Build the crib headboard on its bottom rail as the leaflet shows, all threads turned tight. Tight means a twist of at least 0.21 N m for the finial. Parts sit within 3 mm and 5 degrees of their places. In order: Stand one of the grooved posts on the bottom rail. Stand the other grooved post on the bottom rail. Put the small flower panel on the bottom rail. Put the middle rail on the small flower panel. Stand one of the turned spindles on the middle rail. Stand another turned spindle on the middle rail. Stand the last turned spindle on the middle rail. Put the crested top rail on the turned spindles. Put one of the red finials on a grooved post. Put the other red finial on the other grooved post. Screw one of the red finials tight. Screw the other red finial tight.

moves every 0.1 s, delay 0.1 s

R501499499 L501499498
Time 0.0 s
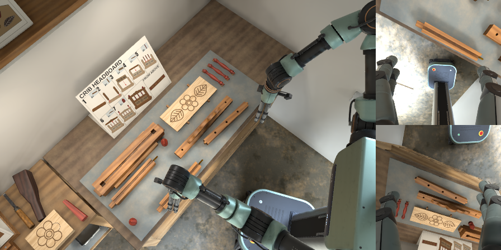C568 R583779384500600500472500404126t500425646i512574647m488574647e643671401 L496790297500600500528500596126t500575645i512426647m488426647e564759263

R501496499 L501496498
R501489499e498490499 L501489499e498489500
R502480499e499481499 L501480499e498481500
R502474499e499476499 L501474499e498475500
R502473498e500476499 L502474498e498476500
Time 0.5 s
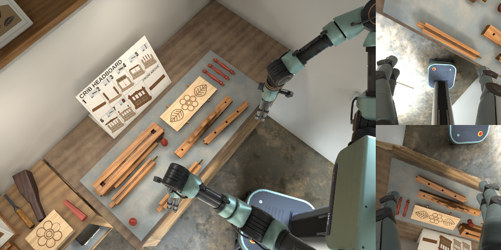C568 R583772384500600500472500404126t500425646i512574647m488574647e644665401 L496783297500600500528500596126t500575645i512426647m488426647e563752264

R502475498e498476499 L501476498e498476500
R501482499e494478499 L501482498e499478499
R501490499e492484500 L500489498e500484499
hold
L501499499
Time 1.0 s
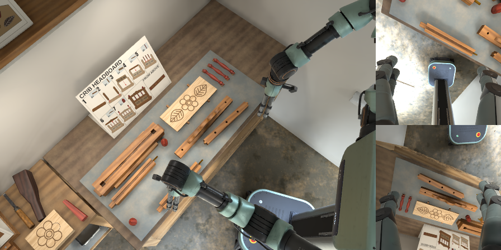C568 R583765384500600500472500404126t500425646i512574647m488574647e643656401 L496775297500600500528500596126t500575645i512426647m488426647e564744263

hold
hold
hold
L501499498 B502499496
R501498499 B506498486
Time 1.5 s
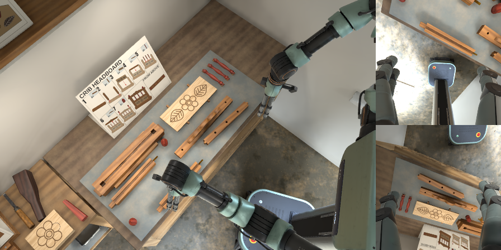C568 R583765384500600500472500404126t500425646i512574647m488574647e643656402 L496775297500600500528500596126t500575645i512426647m488426647e564744264

B512495473
B518493461
B524490449
B528488439
B531486431
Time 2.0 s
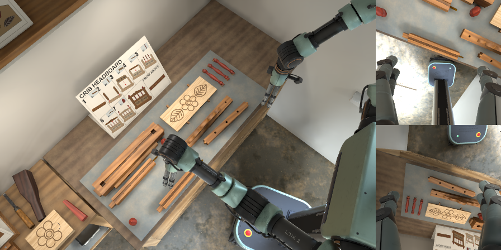C568 R592764399500600500458500409126t500425646i512574647m488574647e654656408 L493776326500600500542500591126t500575645i512426647m488426647e555744283

B534485425
B536484420
B536483418
B536483418
B534484423
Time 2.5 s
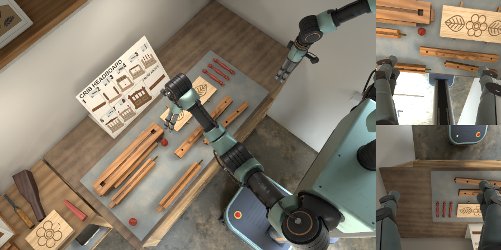C568 R616765425500600500434500425126t500425646i512574647m488574647e678657415 L501776382500600500566500575126t500575645i512426647m488426647e548744324

B532486429
B529487436
B525489443
B520492455
B515494466
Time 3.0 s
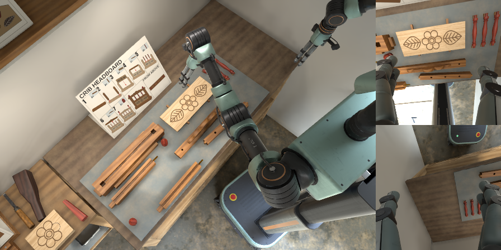C568 R639765439500600499419499441126t500425646i512574647m488574647e698657416 L517776423500600500581500559126t500575645i512426647m488426647e550744355

B509496479
hold
hold
hold
hold
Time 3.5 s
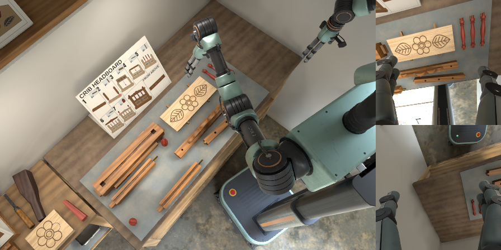C568 R643764440500600500417500444126t500425646i512574647m488574647e701656416 L521775429500600500583500556126t500575645i512426647m488426647e551744360

hold
hold
hold
hold
hold
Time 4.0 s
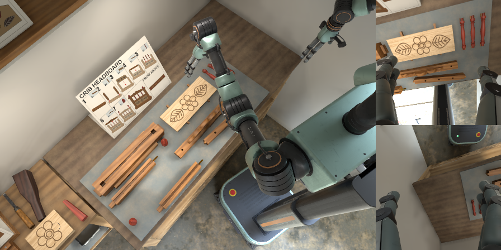C568 R643765441500600500417500444126t500425646i512574647m488574647e700656416 L521776430500600500583500556126t500575645i512426647m488426647e551744360

L499499496t500499500i500501500m500501500
L495503494499501500500t500491500i500509500m500509500
L489509490498503501500t500488500i500512500m500512500
L481516483496504502500t500489500i500511500m500511500
L475520476495506502500t500492500i500511500m500511500
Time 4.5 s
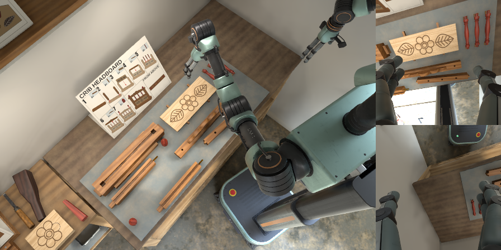C568 R643765441500600500417500444126t500425646i512574647m488574647e700656416 L517779426498600497585503553110t500564646i512437647m488437647e549746359

L469525468493508502500t500493500i500511500m500511500
L465529462492509502500t500494500i500511500m500511500
L462532456491510501500t500494500i500511500m500511500
L462531453491511501500t500493500i500511500m500511500
L463528451491512501500t500493500i500511500m500511500
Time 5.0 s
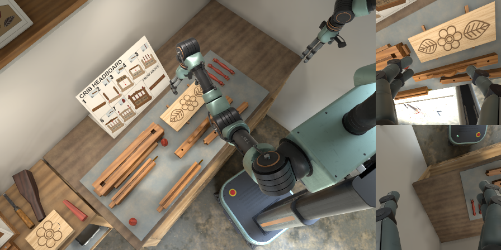C568 R643764441500600500417500444126t500425646i512574647m488574647e701656416 L499794406494598483592512537084t500554646i512453647m488453647e541755349

L465526450490512500500t500492500i500511500m500511500
L465525447490513499500t500492500i500512500m500512500
L466523446491513499500t500491500i500510500m500510500
L467522445491513499500t500491500i500505500m500505500
L468521444491514498500t500491500i500504500m500504500
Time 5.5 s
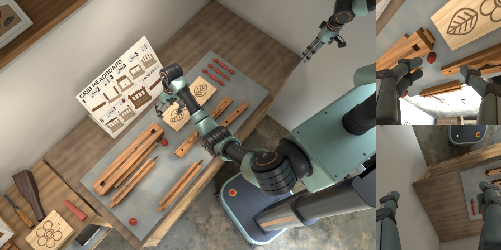C568 R643765441500600500417500444126t500425646i512574647m488574647e701656416 L481807379490595469598515513057t500542646i512468647m488468647e533764333

L468519444492515497500t500489500
L468518443493516496500t500495499i500507499m500507499
L469516443495518496500t500497500i500501500m500501500
L469515442497520495500t500497500
L469514441499523494500i500498500m500498500
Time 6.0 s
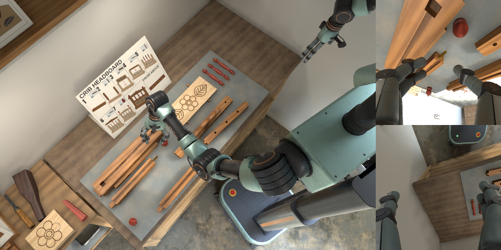C568 R643764441500600500417500444126t500425646i512574647m488574647e701656416 L465817350486592463598508482045t500533646i512471647m488471647e524768311

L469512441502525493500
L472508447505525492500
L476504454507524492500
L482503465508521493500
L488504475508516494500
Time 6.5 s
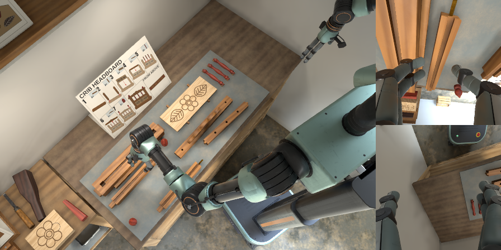C568 R643764440500600500417500444126t500425646i512574647m488574647e700656416 L451821326485596477582499443043t500531646i512470647m488470647e514762280

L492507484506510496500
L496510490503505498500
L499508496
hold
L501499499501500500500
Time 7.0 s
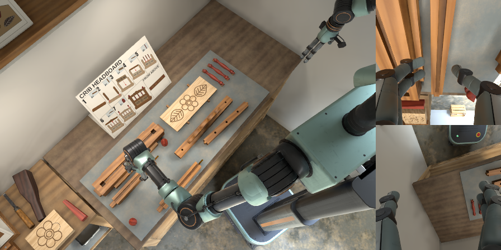C568 R643764441500600500417500444126t500425646i512574647m488574647e700656416 L449825321487598484576499435043t500531646i512470647m488470647e512759274

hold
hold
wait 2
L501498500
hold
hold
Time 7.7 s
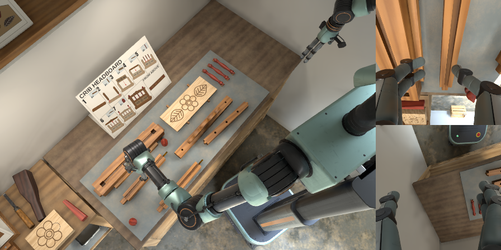C568 R643764441500600500417500444126t500425646i512574647m488574647e700656416 L449825321487598484576500435043t500531646i512470647m488470647e512759274

hold
L503500500497500502500t500505500i500495500m500495500
L505500501495501504500
L508500503492501506500
L511500504489500508500
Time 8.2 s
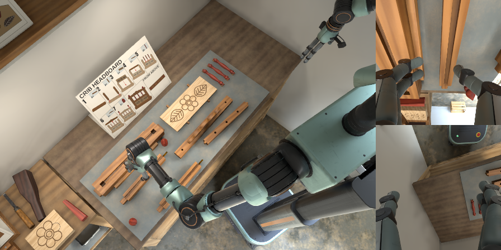C568 R643764440500600500417500444126t500425646i512574647m488574647e700656416 L450825321482596478575499434052t500535646i512466647m488466647e515762276

L515499507487499511500
L519499509485499513500i500499500m500499500
L524501513486499513500
L527504516487498512500
L527506518490499510500
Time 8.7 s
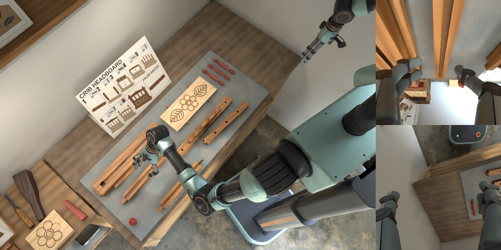C568 R643764441500600500417500444126t500425646i512574647m488574647e700656416 L460826327465583456577499436053t500536646i512465647m488465647e530773290

L522506517492499507500
L511508509496500504500
L502510500498500502500
L498508495
hold
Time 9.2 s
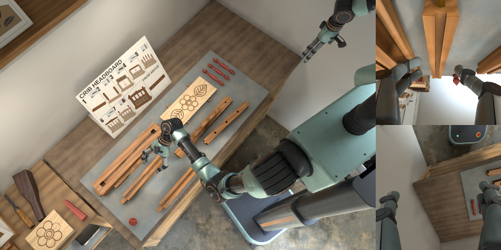C568 R643765441500600500417500444126t500425646i512574647m488574647e700656416 L465830331459576450577499436053t500536646i512465647m488465647e537777297

hold
hold
L498503496
L494508493
L492512490
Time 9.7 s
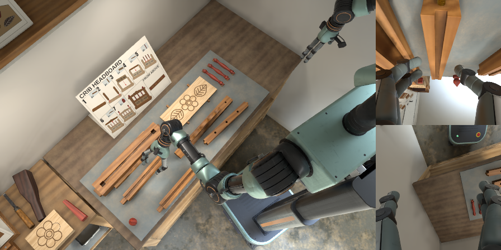C568 R643765441500600500417500444126t500425646i512574647m488574647e700656416 L464832330459576450577499436053t500536646i512465647m488465647e537776297

L490514489501500501500
L491516488
L492515489
L495510492
L497504495
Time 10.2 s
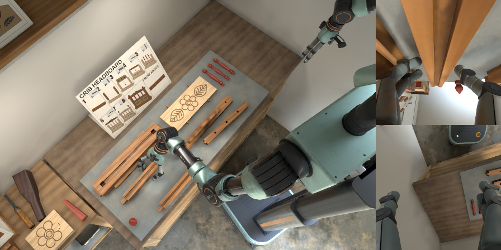C568 R643764441500600500417500444126t500425646i512574647m488574647e700656416 L459839325459576450577500436053t500536646i512465647m488465647e534776295

hold
L500500499
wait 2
Lt500495500i500504500m500504500
Lt500494500i500505500m500505500
Li500505500m500505500
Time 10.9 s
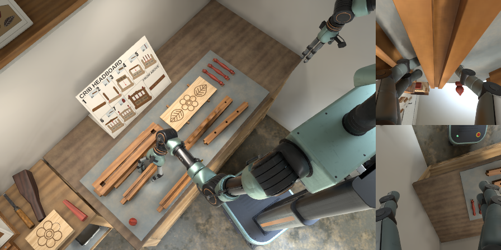C568 R643764441500600500417500444126t500425646i512574647m488574647e700656416 L459840324459576450577500436050t500534646i512467647m488467647e534776295

Lt500494500i500505500m500505500
Lt500494500i500505500m500505500
Lt500494500i500505500m500505500
Lt500494500i500505500m500505500
Lt500499499i500505500m500505500
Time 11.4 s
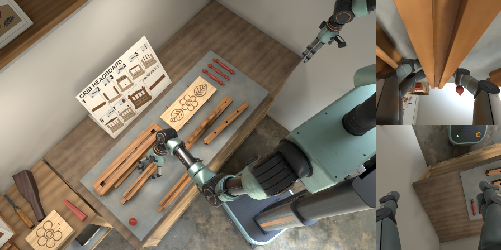C568 R643764441500600500417500444126t500425646i512574647m488574647e700656416 L459840324459576450577500436035t500525646i512474647m488474647e534776295

Lt500498499i500501500m500501500
Lt500489496i500507498m500507498
Lt500479493i500513496m500513496
Lt500473489i500519494m500519494
hold
Li500519493m500520493
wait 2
L501491499
L500481500
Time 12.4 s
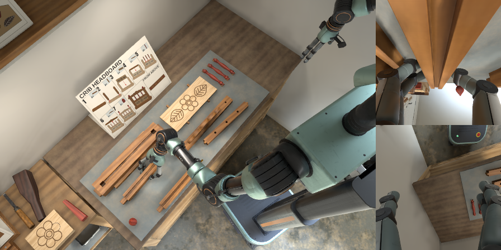C568 R643764441500600500417500444126t500425646i512574647m488574647e700656416 L459839324459576450577500436030t500523645i512476646m488476646e534776294

L498469504502500499500
L496461512505500498500
L493453524510500496500
L491448534514501494500
L490446540517503491500
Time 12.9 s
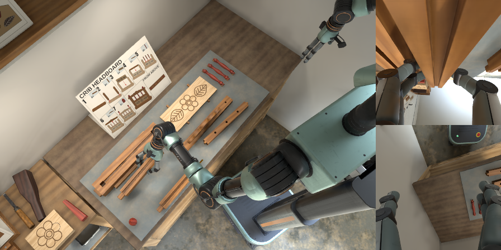C568 R643764440500600500417500444126t500425646i512574647m488574647e700656416 L457822331462583459577504436030t500523645i512476646m488476646e527772293

L491446543520504489500
L493448541521506486500
L495448540523508484500
L499455535523509481500
L504465528522508479500
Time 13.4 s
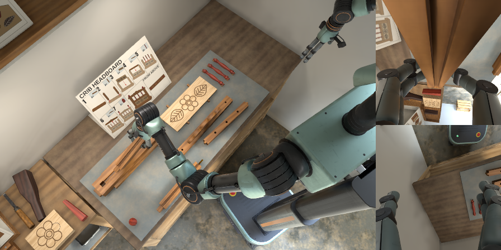C568 R643764441500600500417500444126t500425646i512574647m488574647e700656416 L454796354481598495572511431030t500523645i512476646m488476646e510760296

L508475522521506477500
L511481520521505475500
L513488517520502475500
L513491515519500475500
L512493513519498475500
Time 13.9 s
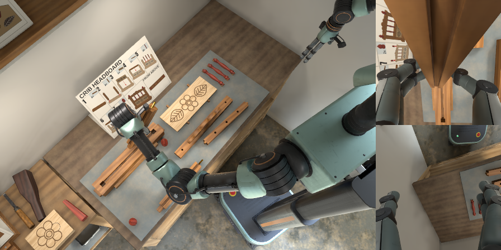C568 R643764441500600500417500444126t500425646i512574647m488574647e700656416 L460786366522593530569507428030t500523645i512476646m488476646e501751294

L509494511518496477500
L506497508516495481500
L503501506513496485500
L501506503509496490500
L501509502505497494500
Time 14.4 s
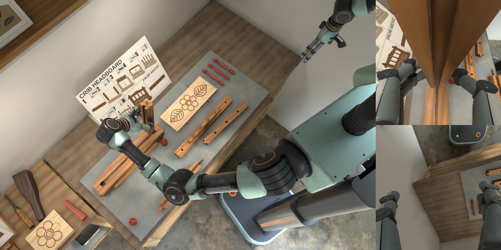C568 R643764440500600500417500444126t500425646i512574647m488574647e700656416 L463784372548568555575501434030t500523645i512476646m488476646e500750293

L502507500
hold
hold
hold
hold
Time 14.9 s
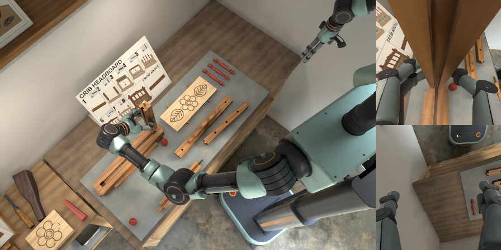C568 R643764440500600500417500444126t500425646i512574647m488574647e700656416 L463787372549565558576500435030t500523645i512476646m488476646e501750294

hold
hold
L501498499
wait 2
L502501499
L503505499
L503506499
L502504499
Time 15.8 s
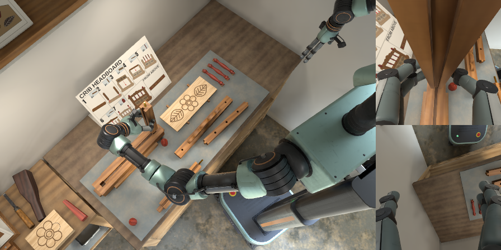C568 R643764440500600500417500444126t500425646i512574647m488574647e700656416 L464789372549565558576500435030t500523645i512476646m488476646e501751294

L501502499
L501502499
L501501499
L501502499
hold
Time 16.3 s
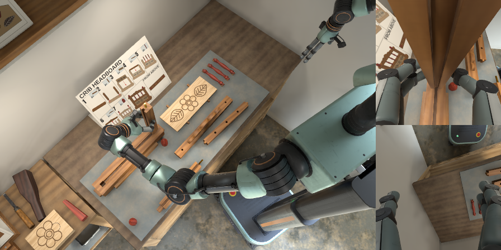C568 R643764441500600500417500444126t500425646i512574647m488574647e700656416 L464791372549565558576500435030t500523645i512476646m488476646e502751294

hold
hold
L502502499
L502506499
L501511499
L501512499
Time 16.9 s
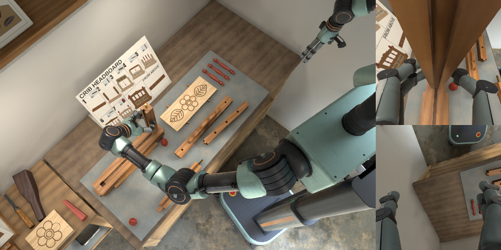C568 R643764440500600500417500444126t500425646i512574647m488574647e700656416 L464793372549565558576500435030t500523645i512476646m488476646e502752295

L501509499
L501505499
hold
hold
Lt500482493i500515495m500515495
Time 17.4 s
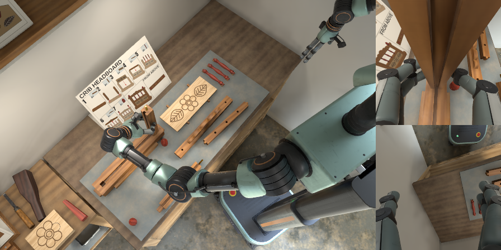C568 R643764440500600500417500444126t500425646i512574647m488574647e700656416 L464797372549565558576500435030t500523645i512476646m488476646e503752296

Lt500494498i500505499m500505499
Lt500501500i500499500m500499500
Lt500502500i500498500m500498500
Lt500503500i500497500m500497500
Lt500504500i500496500m500496500
Lt500509500i500492500m500493500
Li500495500m500495500
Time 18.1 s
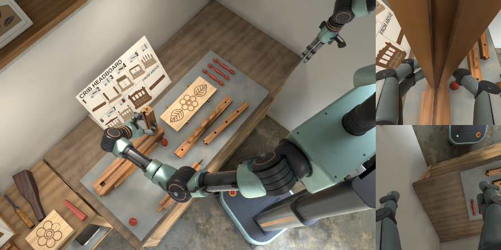C568 R643764441500600500417500444126t500425646i512574647m488574647e700656416 L464797372549565558576500435042t500529645i512470646m488470647e503752296

Lt500505500
hold
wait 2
L497493494t500502500i500498500m500498500
L493488489500501501500
L488487485500504505500t500502500i500498500m500498500
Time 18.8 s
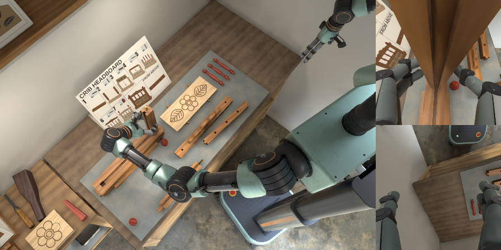C568 R643764441500600500417500444126t500425646i512574647m488574647e700656416 L463796371549565558576500435051t500534645i512467646m488467647e502751295

L487492485500507511500
L487498486499512518500
L489504488497515522500
L490507490497518524500
L491509490496519524500
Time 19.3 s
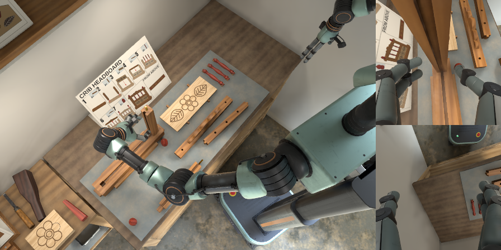C568 R643764440500600500417500444126t500425646i512574647m488574647e700656416 L456795364540578548561517422053t500536645i512466646m488466647e500749293

L492509490496520524500
L491509490495521523500
L491508491494521522500
L492507491494521521500
L493506491493522521500
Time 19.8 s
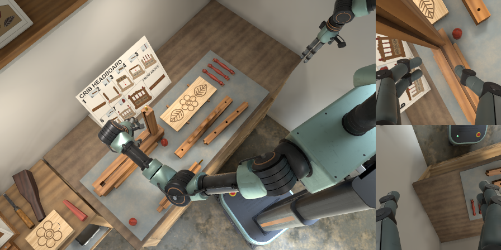C568 R643764440500600500417500444126t500425646i512574647m488574647e700656416 L450800359518594530519526405053t500536645i512466646m488466647e502752292

L493505490492522520500
L494505490490522519500
L495505490489523518500
L497504489488523516500
L499504488487523515500
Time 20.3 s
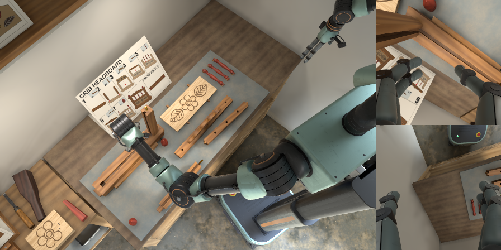C568 R643764440500600500417500444126t500425646i512574647m488574647e700656416 L446804354494599511473509404053t500536645i512466646m488466647e507757292

L502505487486524514500
L504505486485523513500
L506506485483524512500
L509506484482523510500
L513506483481523509500
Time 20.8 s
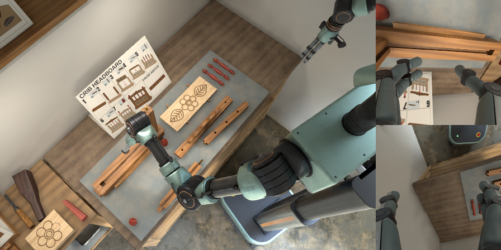C568 R643764440500600500417500444126t500425646i512574647m488574647e700656416 L447807347471595492437475426053t500536645i512466646m488466647e514764290

L516507481480522507500
L520508480478521505500
L522508479478520504500
L526510477477520502500
L529511476476520500500
